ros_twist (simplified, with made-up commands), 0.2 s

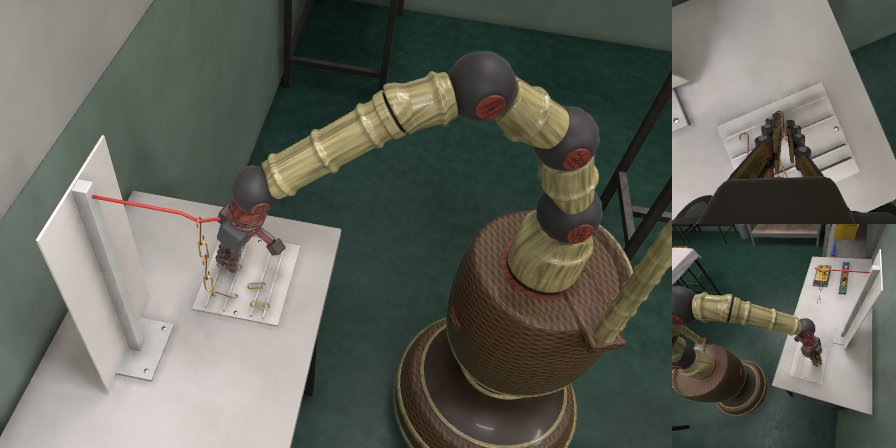R 724 -85 43, 20 -21 -96, -68 -73 2, 8. Base. Camera 737 744 1138, -18 -62 -76, -98 20 6

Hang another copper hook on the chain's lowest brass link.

twist: {linear: {x: 0.018, y: -0.025, z: 0.011}, angular: {x: -0.04, y: -0.39, z: -0.04}}
gripper: {position: 0.009}
cmd_vel: {linear: {x: 0.000, y: 0.000}, angular: {z: 0.00}}
